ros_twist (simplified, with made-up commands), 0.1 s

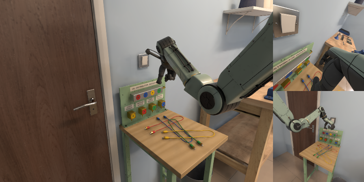R 662 328 277, 11 24 -97, 88 -47 -2, 31, tips 21 21 132, 21 91 134, 8 53 90, -13 48 80. Base. Camera -248 296 546, 92 20 -33, 20 -98 -4

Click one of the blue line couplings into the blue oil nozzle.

twist: {linear: {x: 0.048, y: -0.059, z: -0.140}, angular: {x: 0.13, y: -0.04, z: -0.34}}
gripper: {position: 0.021}
thumb: {thumb_x: 0.003, thumb_y: 0.038, thumb_z: 0.003}
index: {index_x: -0.002, index_y: -0.032, index_z: -0.004}
middle: {middle_x: 0.000, middle_y: 0.000, middle_z: 0.000}
ring: {ring_x: 0.000, ring_y: 0.000, ring_z: 0.000}
cmd_vel: {linear: {x: 0.000, y: 0.000}, angular: {z: 0.00}}
